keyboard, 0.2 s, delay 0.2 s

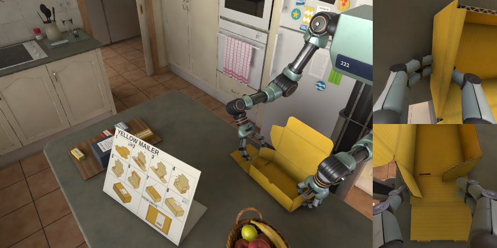R 284 893 876, 37 74 -57, -84 0 -54, 90, tips 0 -59 146, 12 48 147, -12 49 147. L 429 919 633, -12 98 17, -53 -21 82, 4, tips 0 12 143, 12 -9 143, -12 -10 144. Base. Camera 942, -3 63 78, 100 4 0

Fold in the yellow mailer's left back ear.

R> d2 w2 i1 x25 thumb 0 6 0 index 0 1 0 L> x4
